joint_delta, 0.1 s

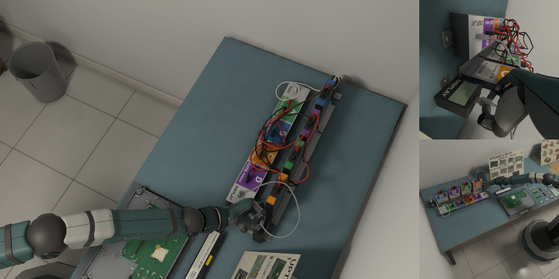R joints 30 83 41 -9 -67, 788 -452 88, 26 -79 -55, 95 30 2, 4, tips 18 33 106, 18 59 109, 6 45 63. Torso joints 689. Base. Camera 473 -692 1431, 26 36 -89, 71 -70 -7

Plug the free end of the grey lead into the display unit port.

R501501496503500496t500509496i501491495m500500501 B500500500
